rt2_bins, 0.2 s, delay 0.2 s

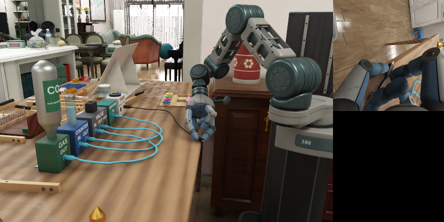R 216 -343 13, 72 22 -66, 57 -73 37, 9, tips 0 -13 157, 21 0 125, 0 15 160, 24 0 98. Base. Camera 1103 -115 380, -89 -35 -29, -37 93 0

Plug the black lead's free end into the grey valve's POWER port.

0 127 123 135 136 133 123 255 128 128 128 128 128 128 128 128 128 128 128 128 128 128 128
